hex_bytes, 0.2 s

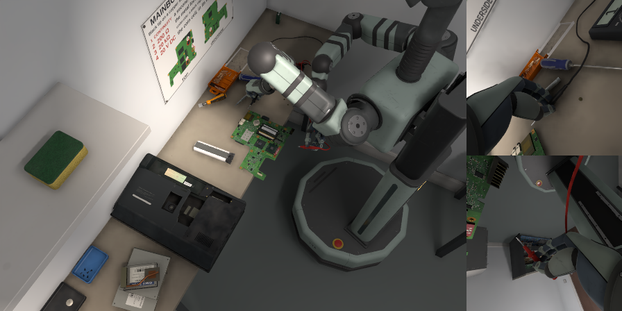R 216 1148 668, -48 12 -87, 68 68 -29, 5, tips 12 29 104, 20 46 105, 5 47 105, -8 35 47. L 46 1204 924, 1 100 1, 81 0 -58, 5, tips 12 -31 104, 20 -49 105, 5 -48 105, -8 -34 51. Base. Camera 1971, -3 87 49, 100 4 0

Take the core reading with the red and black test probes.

800800800800800800FFF8008008008008008008008008008008008007D180074F82094F790FFF8008008008008008008008008008008007E4800800800
